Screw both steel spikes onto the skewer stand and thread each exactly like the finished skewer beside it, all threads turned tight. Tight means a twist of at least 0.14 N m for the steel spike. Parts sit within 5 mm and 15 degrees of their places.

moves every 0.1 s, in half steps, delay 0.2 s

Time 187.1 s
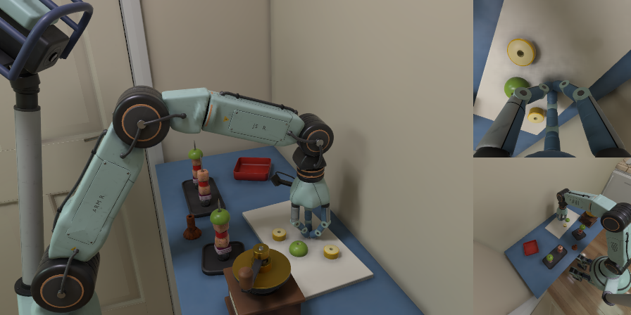C527 R530649442500600500591500542000t500494647i507504648m491505647e447565425

Ri492495496m505497497
Rt500506497
R500498500t500505497i493496496
R500484500t500496499i501500498m497501499
R500462500t500485500i515508499m486508500
R500440500t500476501i519511499m480512500
R500428500t500482499i520512500m482511500
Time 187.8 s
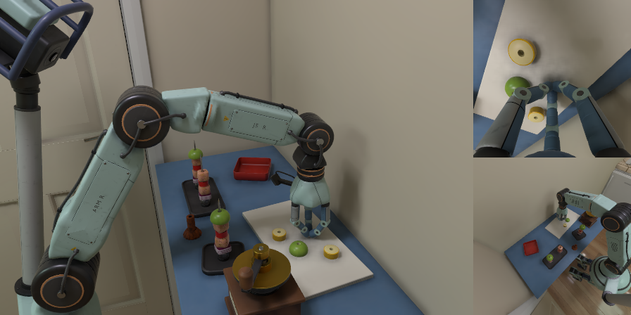C527 R530648441500600500591500542000t500493647i507504648m492504647e447565425

R500436500t500486499
R500456500
R500478500
hold
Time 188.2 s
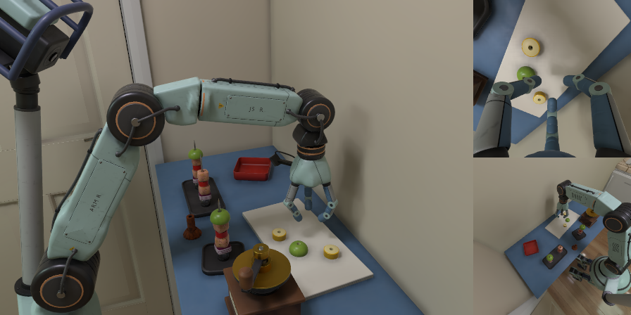C527 R530634441500600500591500542046t500470647i527516647m473516647e445564425

hold
R499502498
R494510486500502500500
R485520473500506500500
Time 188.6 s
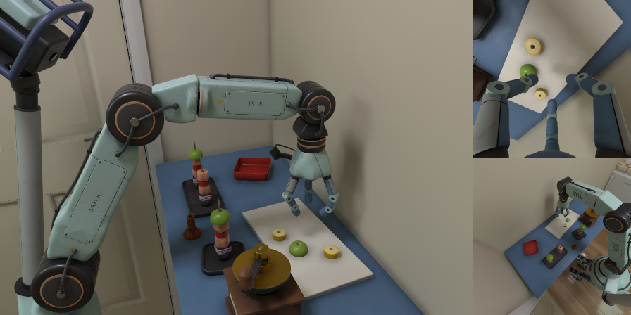C527 R530631441500600500591500542052t500466647i529517647m471517647e445564425

R472534452500508500500
R465544440500510500500
R472552452500508500500
R485558473500506500500
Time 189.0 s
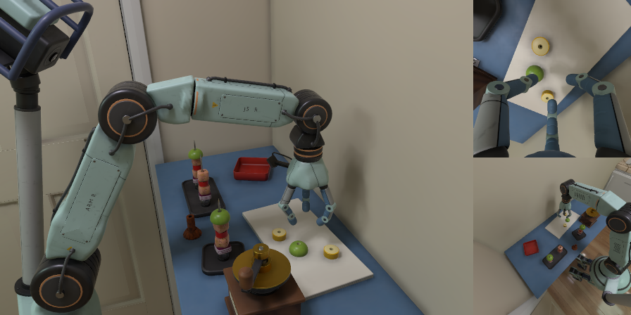C527 R527636435500600500592500538052t500466647i529517647m471517647e441561423

R495550490
R499536498
R500518500
hold
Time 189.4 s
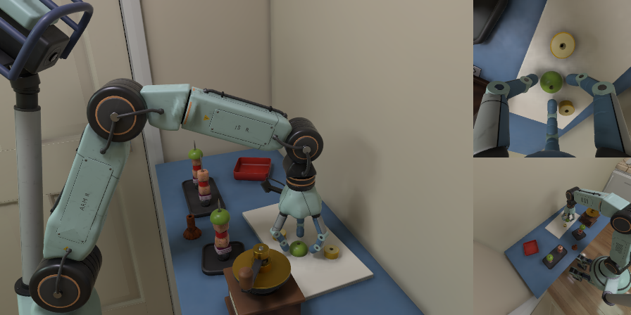C527 R523647428500600501594500534052t500466647i529517647m471517647e439560422

hold
Rt500505500i495497500m504497500
hold
Rt500505500m504498500
Rt500505500i495497500m504498500
